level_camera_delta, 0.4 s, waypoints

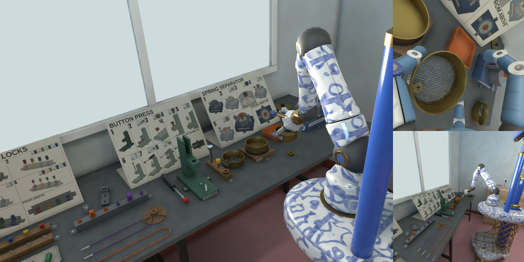R 325 697 1271, -16 62 77, 79 -39 48, 103, tips 0 -64 146, 45 26 147, -53 33 146. Base. Camera 828, -5 47 88, 99 11 0

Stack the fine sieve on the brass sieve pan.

R426500483498480500485t500506500i500500500m506493500
